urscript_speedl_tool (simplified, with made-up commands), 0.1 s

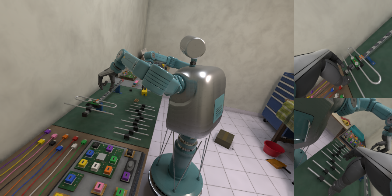R 47 404 1044, 0 100 0, -20 0 -98, 96, tips 15 -12 123, 23 106 124, 6 106 125. L -186 360 800, 0 100 0, 98 0 -20, 21, tips 15 -22 124, 15 -72 125, 7 -43 74. Base. Camera 1376, 6 44 90, 99 -14 0

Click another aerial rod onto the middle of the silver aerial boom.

right: speedl(in_tool([0.001, -0.002, 0.080, 0.00, 0.00, 0.00]), a=5)
right: rq_move(0)
right: set_thumb([0.001, 0.040, 0.010])
right: set_index([-0.001, -0.071, 0.010])
right: set_middle([-0.001, -0.040, 0.000])
left: speedl(in_tool([0.000, 0.000, 0.000, 0.00, 0.00, 0.00]), a=5)
left: rq_move(200)
left: set_thumb([0.000, 0.000, 0.000])
left: set_index([0.000, 0.000, 0.000])
left: set_middle([0.000, 0.000, 0.000])
set_base([0.000, 0.000, 0.00])
